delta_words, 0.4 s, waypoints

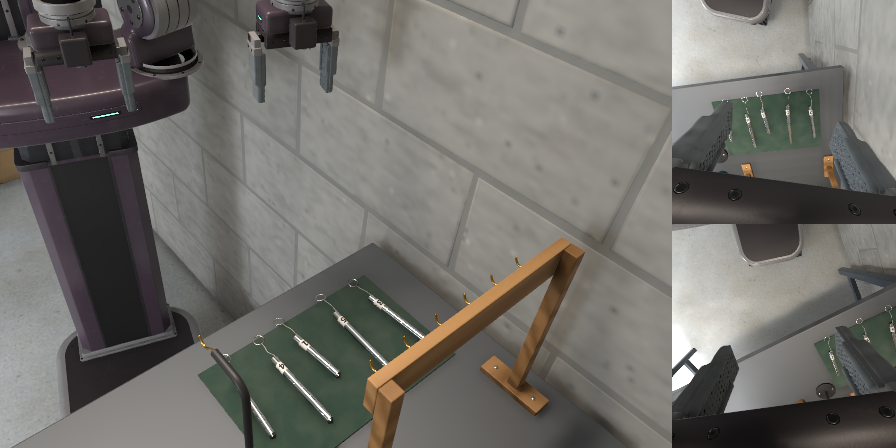R -312 432 715, 0 100 0, 92 0 38, 94. L -37 427 788, 0 100 0, 92 0 39, 94. Base. Camera 810, 4 66 75, 100 -6 0

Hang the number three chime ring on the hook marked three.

R left 1 away 1 tipaway 0 L right 2 down 5 tipaway 0 close 40 B501500500
